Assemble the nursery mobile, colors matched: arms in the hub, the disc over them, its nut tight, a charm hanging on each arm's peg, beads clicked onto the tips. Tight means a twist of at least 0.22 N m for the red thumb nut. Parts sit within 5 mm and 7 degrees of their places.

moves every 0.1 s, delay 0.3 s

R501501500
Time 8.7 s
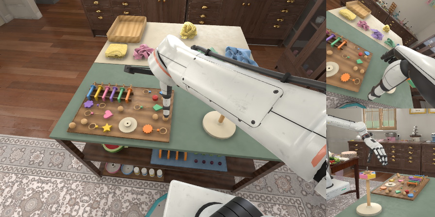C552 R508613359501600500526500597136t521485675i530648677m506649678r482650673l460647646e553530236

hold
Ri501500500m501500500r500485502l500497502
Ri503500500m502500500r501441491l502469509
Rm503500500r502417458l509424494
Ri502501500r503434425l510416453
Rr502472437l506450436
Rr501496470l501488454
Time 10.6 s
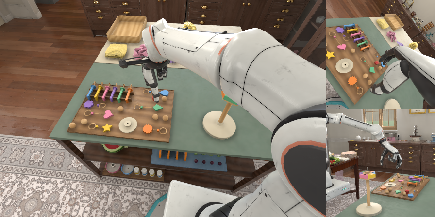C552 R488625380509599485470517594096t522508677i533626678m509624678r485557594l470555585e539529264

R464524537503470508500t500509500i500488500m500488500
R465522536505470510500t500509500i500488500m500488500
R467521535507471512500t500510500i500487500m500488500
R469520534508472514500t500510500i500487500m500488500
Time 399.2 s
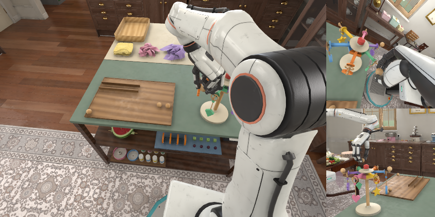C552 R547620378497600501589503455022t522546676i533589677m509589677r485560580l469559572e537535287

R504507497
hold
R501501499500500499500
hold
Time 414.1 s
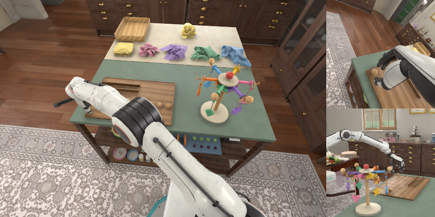C552 R391684401500600500451500587041t521535676i534597678m509597678r486557593l470555584e484583308

R500509499
hold
hold
Rt501505500i500495500m500495500
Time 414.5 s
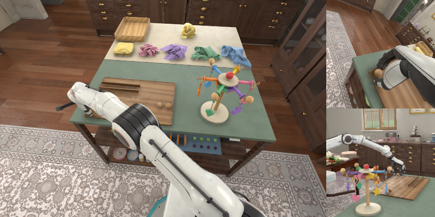C552 R389692403500600500451500587041t521535676i534597678m509597678r486557593l470555584e481592310

Rt501511500i500489500m500489500
Rt501504500i500499500m500499500
Rt501513498i499496499m500497499r500501497l501501497
Rt502521495i499492498m499493497r500500496l501501496
Rt502525493i499488497m499488496r500500496
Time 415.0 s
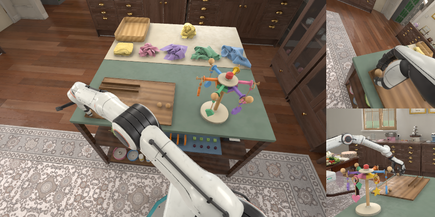C552 R389692403500600500451500587030t521539677i534590678m509590678r486557593l470555584e481592311

Rt502518494r500500496l501501496
Rt502518494i498490497r500500496
Rr500501496l500501497
Rr500501496l500501497
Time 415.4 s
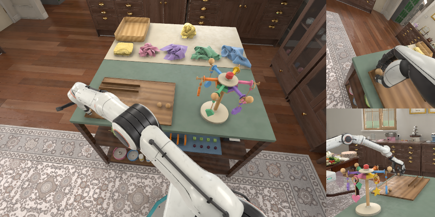C552 R389692403499600500451499587021t521547676i534588677m508588677r486557589l470556580e481592310

Rr500501496l500501497
hold
Rr499501497l500501497
R501502498
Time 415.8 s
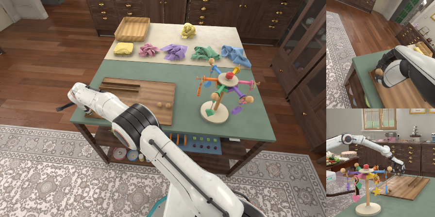C552 R389693403499600501451499587020t521547675i533588677m508588677r486558584l470558576e481592310

R501499498r500502498
R501491498
R501479499
R506465500r499502499
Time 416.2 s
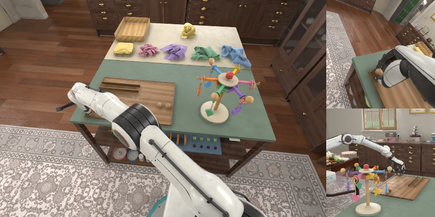C552 R389692403499600501451499587020t521547675i533588677m508588677r486559580l469559573e481592310

R514457500499501499500
R527457501498503499500
R540464502497504498500
R549471503497505498500
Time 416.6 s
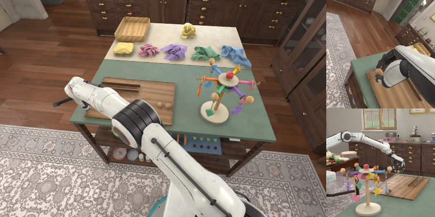C552 R389684403499600500451499587020t521547675i533588677m508588677r486560580l469559572e483587309

R552476503496506498500
R554480504496506497500
R556482505496506497500
R556484504496506497500
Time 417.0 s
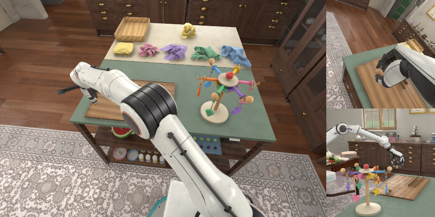C552 R407667404501600497457503590020t521547675i533588677m508588677r485561579l469559572e492569307

R557485503496506498500
R556485503497506498500
R556485504497507498500
R557485503497507498500
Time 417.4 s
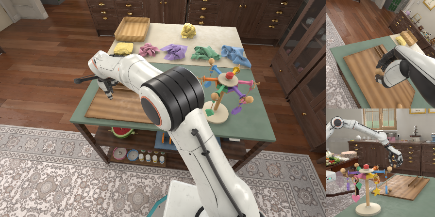C552 R431659405503600492465508593020t521547675i533588677m508588677r485561579l469559572e503557304

R557484502498506498500
R556482502499506499500
R555480501500507500500
R555479500500507499500
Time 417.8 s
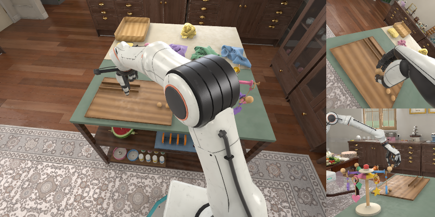C552 R455652406503599489475512596020t521547675i533588677m508588677r485561579l469559572e515548300

R555477500501507499500
R554476500502507499500
R552475499502507500500
R553475499502507500500
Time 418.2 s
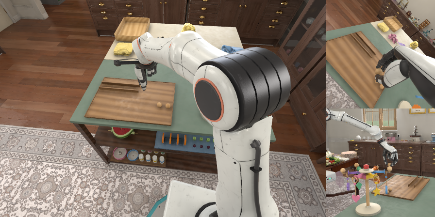C552 R478643407501599489484511598020t521547675i533588677m508588677r485561579l469559572e525540293

R553476499502507499500
R553476499502507499500
R553477498502507499500
R554478499502507499500
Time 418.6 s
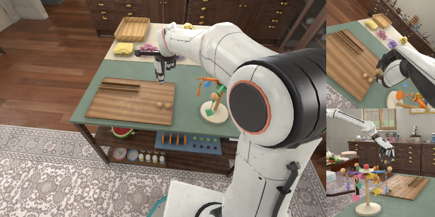C552 R501632407499600493495506600020t521547675i533588677m508588677r485561579l469559572e534534284

R556481499502507499500
R553486499502507498500
R549493499502507498500
R538501499501505499500
